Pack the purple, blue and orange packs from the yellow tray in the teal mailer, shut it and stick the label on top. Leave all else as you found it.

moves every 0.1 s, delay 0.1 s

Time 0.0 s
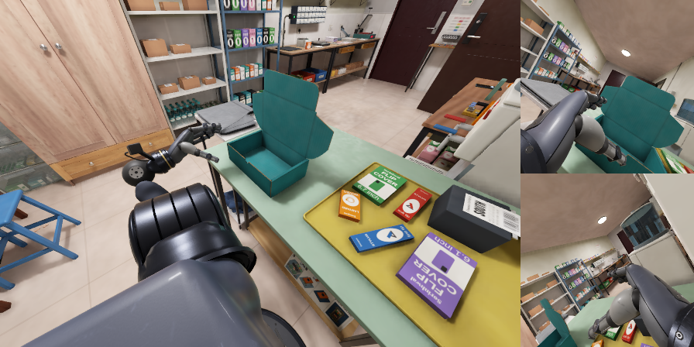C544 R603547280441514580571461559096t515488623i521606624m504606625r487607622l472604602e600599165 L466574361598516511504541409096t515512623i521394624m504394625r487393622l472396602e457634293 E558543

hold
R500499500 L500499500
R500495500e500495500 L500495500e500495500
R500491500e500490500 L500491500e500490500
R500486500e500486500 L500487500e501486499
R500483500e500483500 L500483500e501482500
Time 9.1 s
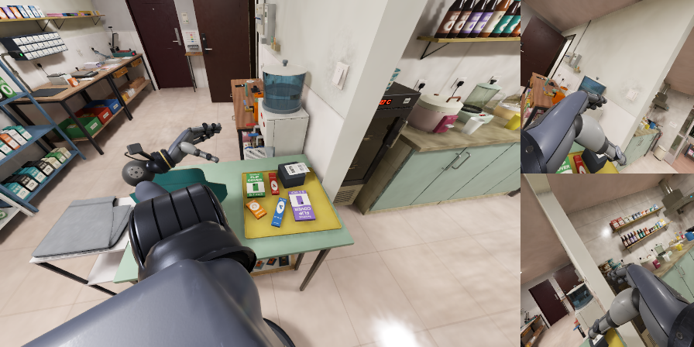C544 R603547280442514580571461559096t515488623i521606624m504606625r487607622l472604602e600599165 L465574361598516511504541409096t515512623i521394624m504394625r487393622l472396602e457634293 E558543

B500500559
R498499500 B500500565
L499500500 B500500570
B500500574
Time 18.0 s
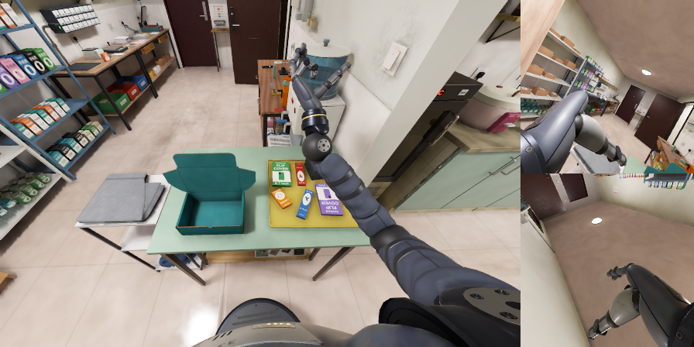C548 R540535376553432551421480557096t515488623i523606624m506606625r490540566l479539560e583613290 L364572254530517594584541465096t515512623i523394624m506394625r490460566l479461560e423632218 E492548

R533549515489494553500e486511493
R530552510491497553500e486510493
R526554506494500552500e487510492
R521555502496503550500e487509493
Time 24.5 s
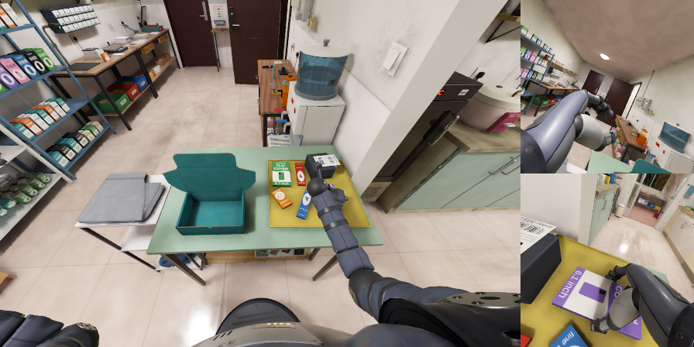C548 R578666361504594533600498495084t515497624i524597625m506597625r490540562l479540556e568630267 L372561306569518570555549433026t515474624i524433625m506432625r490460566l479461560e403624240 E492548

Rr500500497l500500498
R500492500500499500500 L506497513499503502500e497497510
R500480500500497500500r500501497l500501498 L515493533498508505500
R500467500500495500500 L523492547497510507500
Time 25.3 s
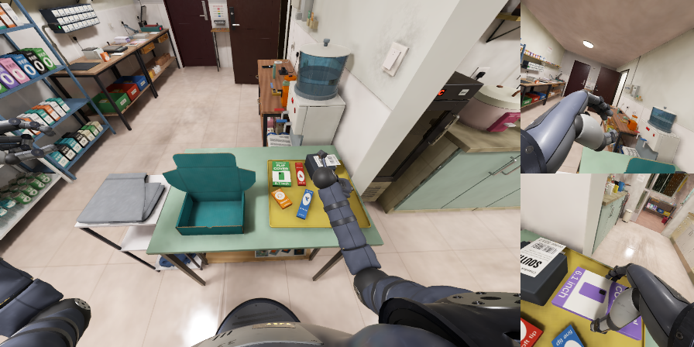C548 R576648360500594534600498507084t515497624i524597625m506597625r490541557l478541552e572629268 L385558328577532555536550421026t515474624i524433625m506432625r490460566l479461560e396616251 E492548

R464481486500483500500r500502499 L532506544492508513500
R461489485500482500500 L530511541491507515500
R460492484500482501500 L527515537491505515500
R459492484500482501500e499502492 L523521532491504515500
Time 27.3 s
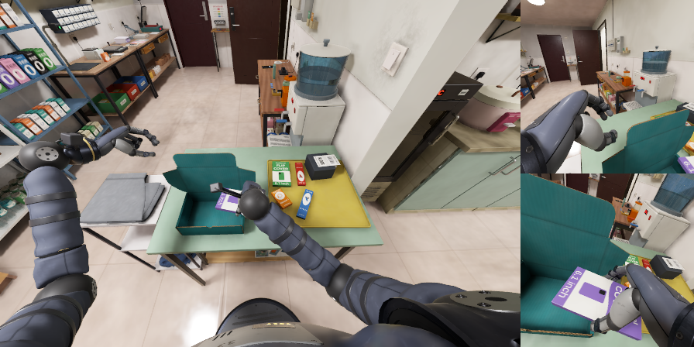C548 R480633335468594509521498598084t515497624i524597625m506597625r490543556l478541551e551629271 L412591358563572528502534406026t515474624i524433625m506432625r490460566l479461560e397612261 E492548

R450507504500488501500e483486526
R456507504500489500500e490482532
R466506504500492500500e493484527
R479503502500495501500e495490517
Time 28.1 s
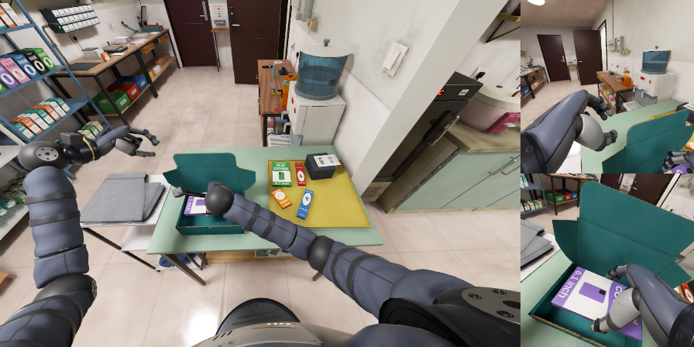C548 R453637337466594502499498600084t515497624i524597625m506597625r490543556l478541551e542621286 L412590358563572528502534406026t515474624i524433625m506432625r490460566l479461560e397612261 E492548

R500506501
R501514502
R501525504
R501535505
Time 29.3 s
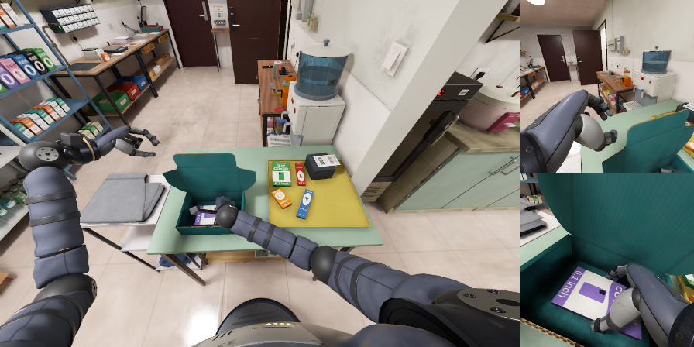C548 R453667340466594501498498600084t515497624i524597625m506597625r490543556l478541551e544625280 L412591358563572528502534406026t515474624i524433625m506432625r490460566l479461560e397612261 E492548

hold
Rt500510501i500494501m500495500
R500499500t500503500i500498500m500499500
Rt500499500i500501500m500501500
Rt500498500i500502500m500502500
Rt500497500i500503500m500503500
R500499500t500497500i500505500m500504500
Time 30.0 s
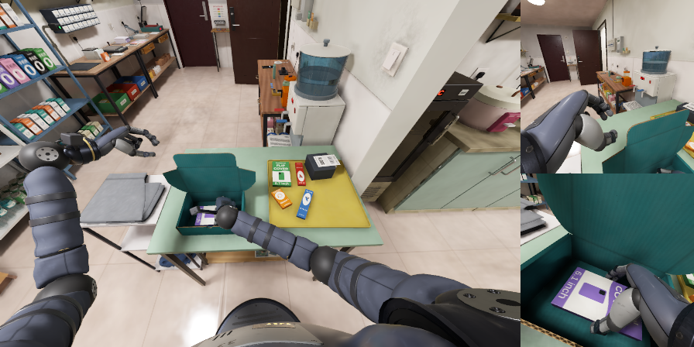C548 R453667341466594501498498600089t515494624i524598625m506599625r490543556l478541551e544625280 L412591358563572528502534406026t515474624i524433625m506432625r490460566l479461560e397612261 E492548

R500495500t500494499i500507499m500507500r500499502l500499504
R501489500r500498506l500499503
R503474499r500499504l501498506
R505460498r500499506l501499504
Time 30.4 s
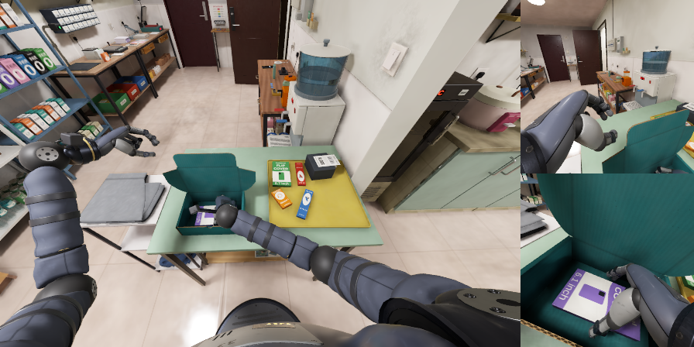C548 R454663340466594501498498600096t515488623i524606624m506606625r490541560l478540554e545624281 L412591358563572528502534406026t515474624i524433625m506432625r490460566l479461560e397612261 E492548

R508451497r500499505l501499504e505494512
R513451497501499499500r500498503e509493514
R527465496502494497500r500500502
R542482494503490495500r500500501l500500501
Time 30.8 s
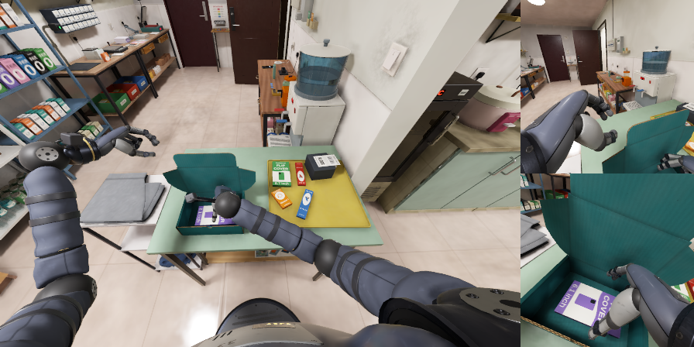C548 R458643339466594502497496600096t515488623i524606624m506606625r490540565l479539559e551622285 L412591358563572528502534406026t515474624i524433625m506432625r490460566l479461560e397612261 E492548

R551493494504487494500
R554498494504486493500
R554500494504486493500e559488498
R552500494504486493500e560483496
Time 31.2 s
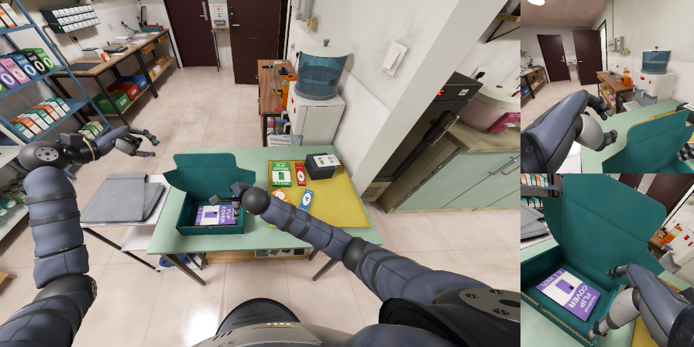C548 R478640337474597502480492598096t515488623i524606624m506606625r490540566l479539560e568621285 L412590358563572528502534406026t515474624i524433625m506432625r490460566l479461560e397612261 E492548

R551501498504486493500e558479495
R551503503505485493500e556475494
R549505509505484493500
R546506513505484493500
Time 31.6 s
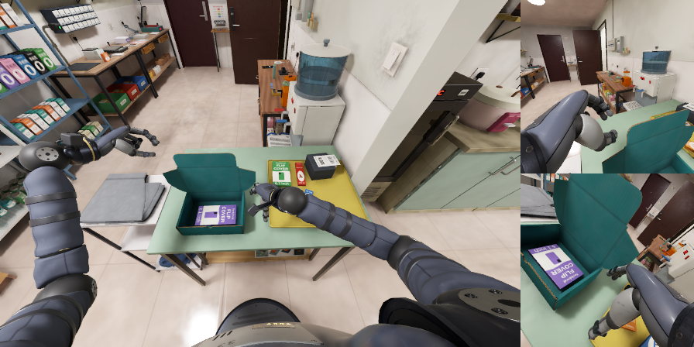C548 R501641336484599505458489590096t515488623i524606624m506606625r490540566l479539560e593612283 L412591358563572528502534406026t515474624i524433625m506432625r490460566l479461560e397612261 E492548

R544507516505484492500
R543508517505484492500
R542507518505484493500
R542508517505484492500
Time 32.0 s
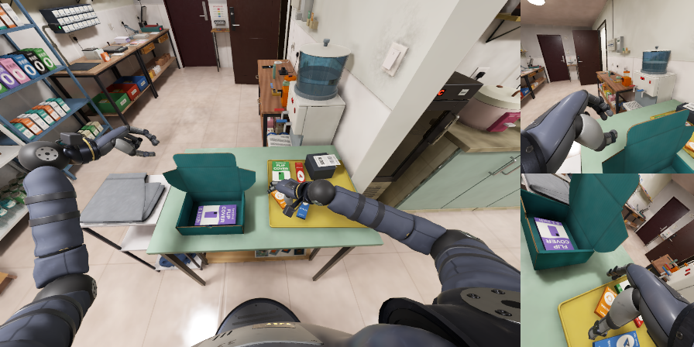C548 R521643343494599510436488576096t515488623i524606624m506606625r490540566l479539560e610599281 L412590358563572528502534406026t515474624i524433625m506432625r490460566l479461560e397612261 E492548

R542508517506484492500
R542509517506484492500
R540512516505484492500
R536516514505485493500
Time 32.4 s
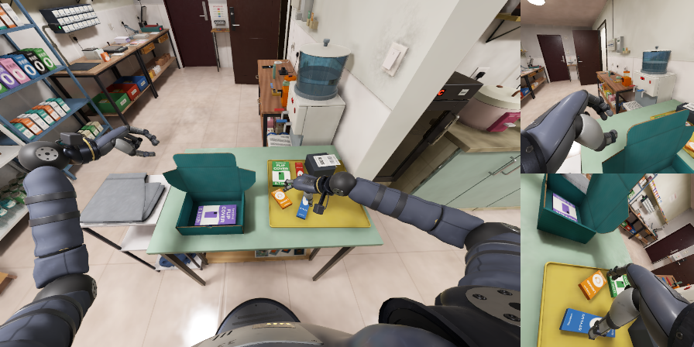C548 R540647351502598517418492557096t515488623i524606624m506606625r490540566l479539560e619587279 L412590358563572528502534406026t515474624i524433625m506432625r490460566l479461560e397612261 E492548

R522522509504488495500
R509526503503492496500
R501517500
R499505500500499499500
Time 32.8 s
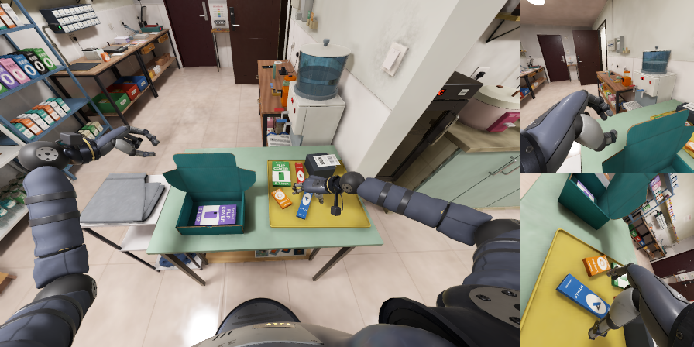C548 R550656355506597524409496541096t515488623i524606624m506606625r490540566l479539560e620585279 L412590358563572528502534406026t515474624i524433625m506432625r490460566l479461560e397612261 E492548

hold
R500500499
hold
hold
hold
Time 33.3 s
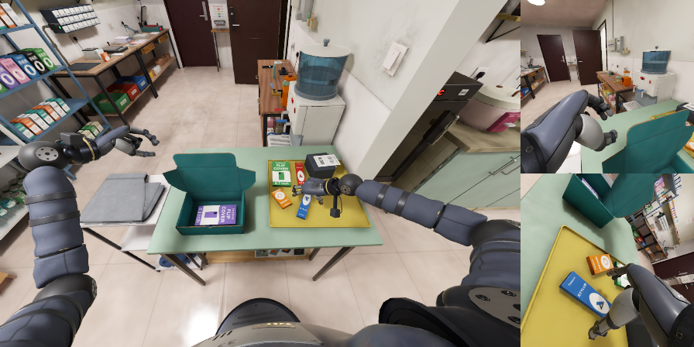C548 R550658355507597524409497541096t515488623i524606624m506606625r490540566l479539560e620586280 L412590358563572528502534406026t515474624i524433625m506432625r490460566l479461560e397612261 E492548

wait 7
R500504500t500510501i500491501m500494500
R500508500
R500509500t501508501i500492501m500494500
R500508500t500506500i500494500m500494500
R500507500t500506500i500494500m500495500
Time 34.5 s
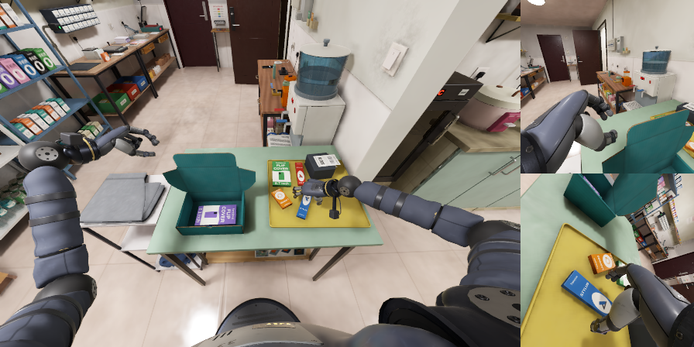C548 R550660355507597524409497541086t515497624i524597625m506600625r490540566l479539560e619587280 L412590358563572528502534406026t515474624i524433625m506432625r490460566l479461560e397612261 E492548

R500506500t500506500i500495500m500495500
R499506500t500506500i500495500m500495500
R499506500t500506500i500494500m500495500
R500505500t500506500i500495500m500495500
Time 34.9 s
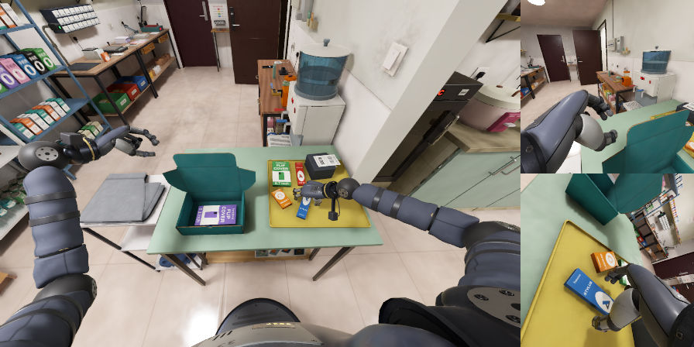C548 R550663355507597524409496541072t515504624i524590625m506594625r490540566l479539560e618588280 L412590358563572528502534406026t515474624i524433625m506432625r490460566l479461560e397612261 E492548

R501505500t500505500i500495500m500495500
R501505499t500505500i500495500m500495500
R500505499t500505500i500495500m500495500
Rt500504500i500495500m500495500
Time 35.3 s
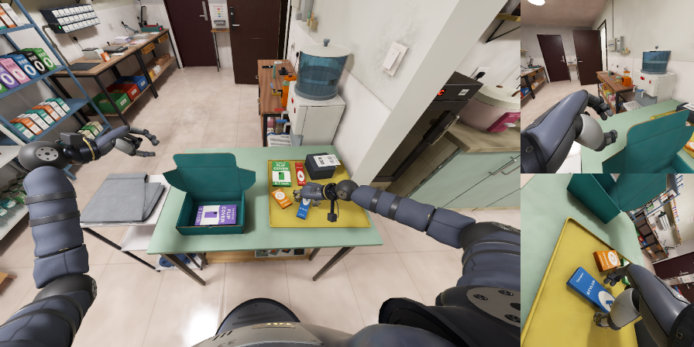C548 R550666355507597524409497541057t515512624i524582625m506587625r490540566l479539560e617589280 L412590358563572528502534406026t515474624i524433625m506432625r490460566l479461560e397612261 E492548

Rt500504500i500495500m500495500
R500500500t500504500i500495500m500495500
Ri500495500m500495500
Rt500503500i500495500m500495500
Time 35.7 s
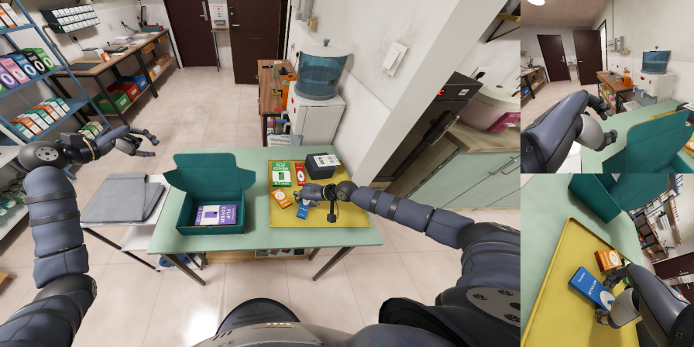C548 R550666355507597524409497541048t515516624i524577625m506581625r490540566l479539560e617590280 L412590358563572528502534406026t515474624i524433625m506432625r490460566l479461560e397612261 E492548

Rt500503500i500495500m500495500
Rt500503500i500495500m500495500
Rt500504500i500495500m500495500
Rt500499500i500501500m500495500
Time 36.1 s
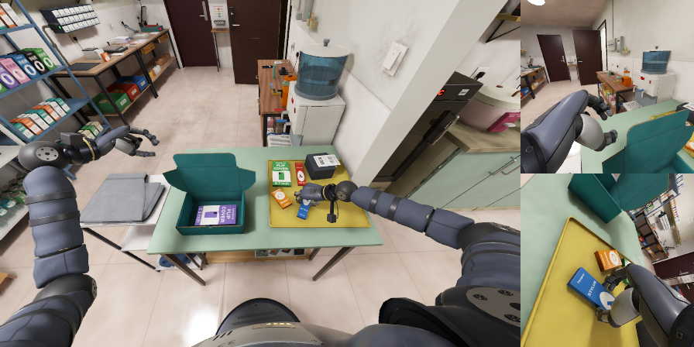C548 R550666355507597524409497541039t515519624i524571625m506575625r490540566l479539560e617590280 L412590358563572528502534406026t515474624i524433625m506432625r490460566l479461560e397612261 E492548

Ri500501500m500495500
Rm500495500
Rt500504500i500498500m501500500
Rt501510499i499495499m500499499r500500499l500500499
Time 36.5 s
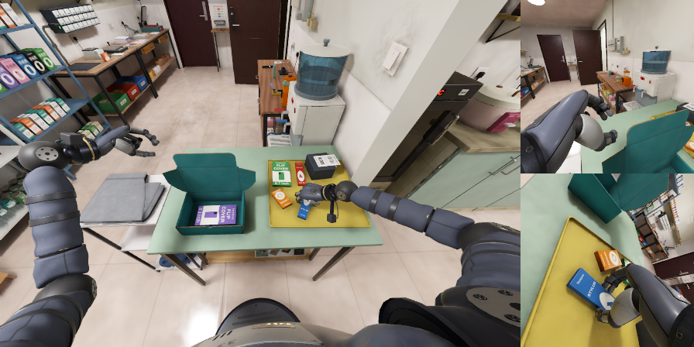C548 R550666355507597524409496541038t515517624i524571626m506569625r490540566l479539560e617590280 L412590358563572528502534406026t515474624i524433625m506432625r490460566l479461560e397612261 E492548

Rt501516497i499493498m500496498r500500497l501500497
R500498500t501515497i499493498m500494498
R500487500500501500500i499492498m500493498r500500497l501501497
R500474500500502500500r500500497l501500497
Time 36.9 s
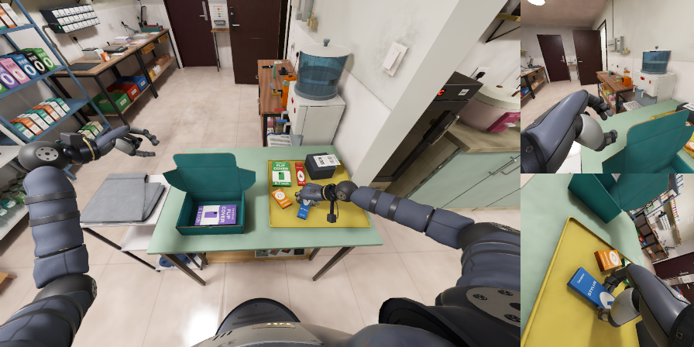C548 R550666355507597524409497541034t515521624i523570625m506570625r490540563l479539557e617590280 L412590358563572528502534406026t515474624i524433625m506432625r490460566l479461560e397612261 E492548

R499460500500504500500l500500498
R495451498500507500500r500500497l500500498
R485453493500511500500
R474461488500515500500r500501497l500501498
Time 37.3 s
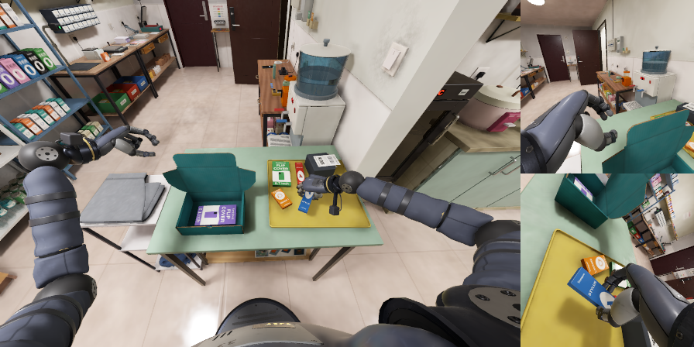C548 R549650355508597524412496546033t515521624i523569625m507570625r490540560l479539554e621584279 L412590358563572528502534406026t515474624i524433625m506432625r490460566l479461560e397612261 E492548

R466472484500517500500e490510509
R463482482500519500500
R461487482500519500500i500492499r499501499l500501499
R460488482500519500500
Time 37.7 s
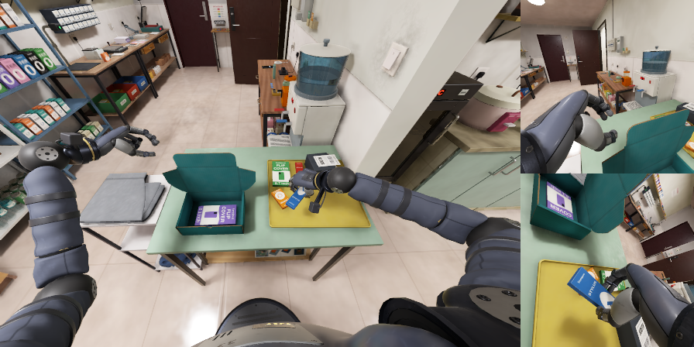C548 R536637348514597521426496567033t515521624i523569625m507570625r490541557l479540552e617588282 L412590358563572528502534406026t515474624i524433625m506432625r490460566l479461560e397612261 E492548

R459489482500519500500
R457491482499519500500m499493498r500501499l500501499
R453493484499518499500
R449494487500518499500
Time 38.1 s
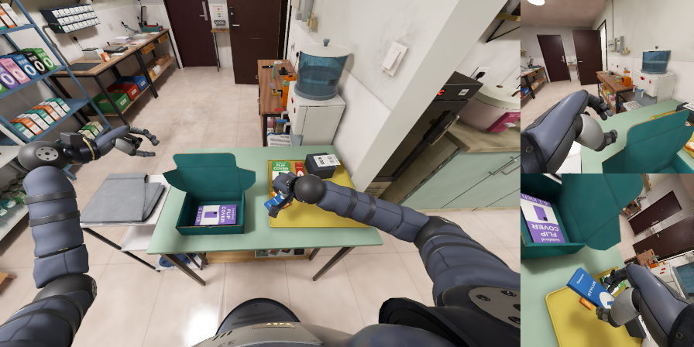C548 R518632340519597516448496585033t515521624i524569626m506569625r490542557l478541552e599602291 L412590358563572528502534406026t515474624i524433625m506432625r490460566l479461560e397612261 E492548

R447497490500516499500e430517520
R447501493500514500500t501515497i498490498r500501500e432510515
R447503497500512500500e434506509
R446506500500511500500e436503505
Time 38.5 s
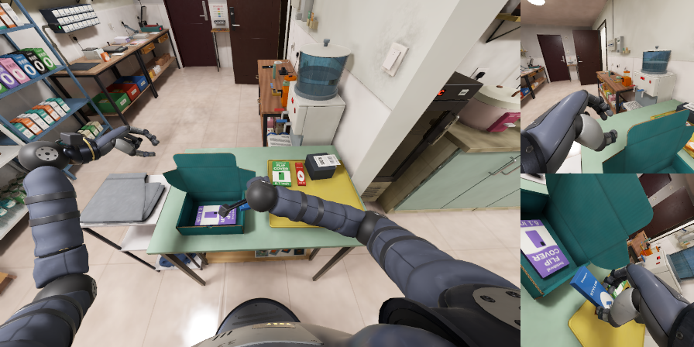C548 R496631335522597511470496595032t515521624i524569626m506567624r490542556l478542551e569610299 L412590358563572528502534406026t515474624i524433625m506432625r490460566l479461560e397612261 E492548

R446507502500509500500e439498502
R447508502500508500500e442494500
R447508503500508500500e446483504
R448508503500508500500e449473508
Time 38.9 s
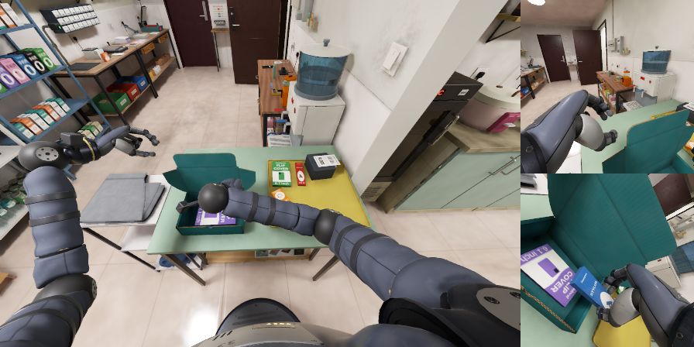C548 R473634336524597507485497599032t514521624i524569626m506567624r490543556l478542551e542609300 L412590358563572528502534406026t515474624i524433625m506432625r490460566l479461560e397612261 E492548

R457506503500507501500e458471508
R469505502500505501500e469476505
R484503501501503501500e484487503
hold
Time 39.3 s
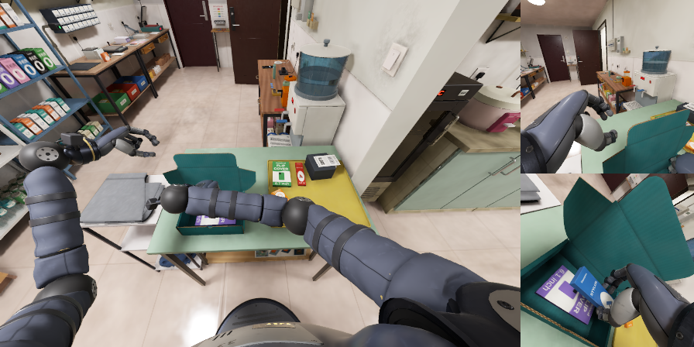C548 R453637337525597504496497600032t514521624i524569626m506567624r490543556l478542551e522597303 L412591358563572528502534406026t515474624i524433625m506432625r490460566l479461560e397612260 E492548

hold
hold
R500508501e501498502
R500518502e501496503
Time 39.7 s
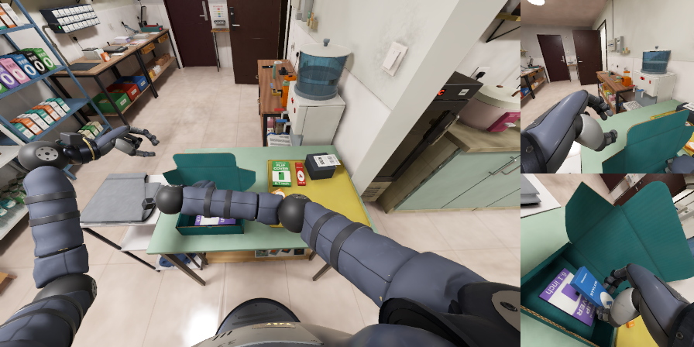C548 R452637337525597505496496600032t514521624i524569626m506567624r490543556l478542551e522597303 L412590358563572528502534406026t515474624i524433625m506432625r490460566l479461560e397612261 E492548

R501527502e501495503
R501532502
R501535503e498507495
R501535502
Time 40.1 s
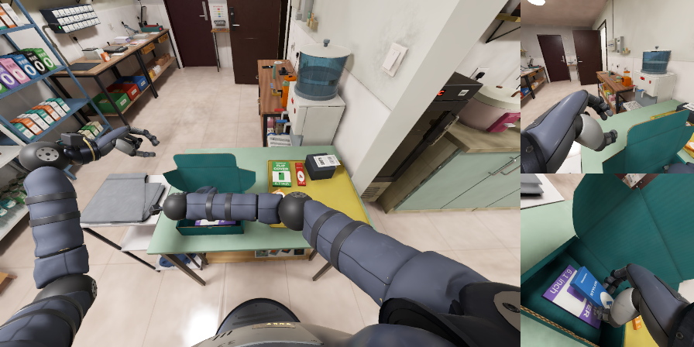C548 R452650338525597505496496600032t514521624i524569626m506567624r490543556l478542551e522598303 L412591358563572528502534406026t515474624i524433625m506432625r490460566l479461560e397612260 E492548

R500528501
R500520500
R500513500500499500500
R500508500
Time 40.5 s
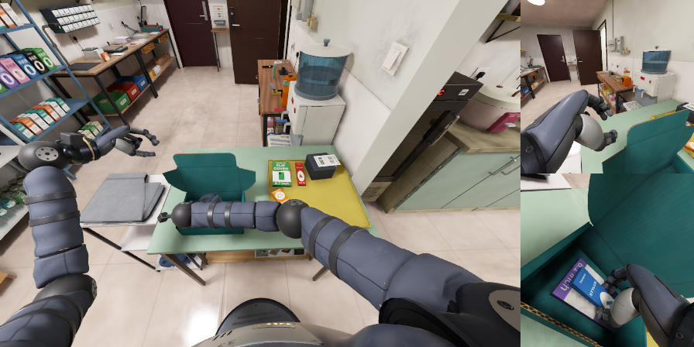C548 R453661339525597505496496600032t514521624i524569626m506567624r490543556l478542551e521600300 L412590358563572528502534406026t515474624i524433625m506432625r490460566l479461560e397612261 E492548

Rt502515497i499490497m501496500
hold
hold
Rt501512498i499493498m500498500
Rt500504499i499498499m500499500
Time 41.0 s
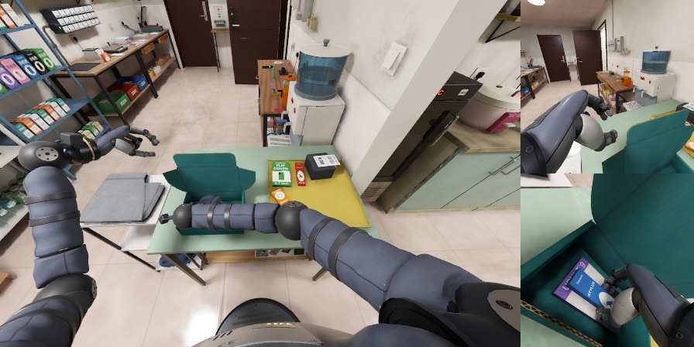C548 R452662339525597505496495600032t515521624i524569626m506567624r490543556l478542551e520600300 L412590358563572528502534406026t515474624i524433625m506432625r490460566l479461560e397612261 E492548

R501502499t500499500i500501500m500501500
Rt500498500i500502500m500502500
Rt500497500i500503500m500504500
R500501500t500496500i500504500m500505501
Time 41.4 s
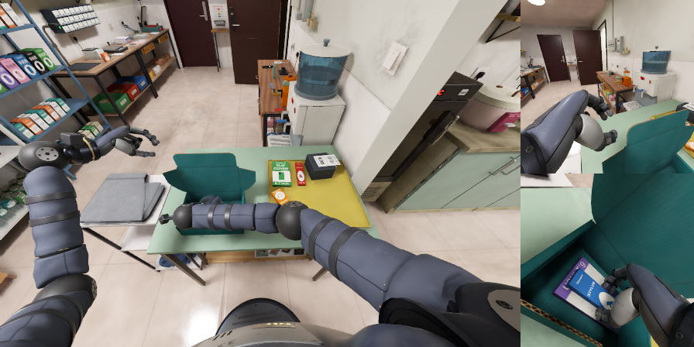C548 R453662339525597505496496600036t515518624i524571626m506568623r490543556l478542551e521600300 L412590358563572528502534406026t515474624i524433625m506432625r490460566l479461560e397612261 E492548

R500497500t500490500i500513500m500516502r500498503l501498502
R501489500t500483500i500520500m500522501r500497504l500499502
R504475500t500477500i500525500m500526501r500500505l501498506
R507463501t500484500i499515500m500518500r500499503l500499504
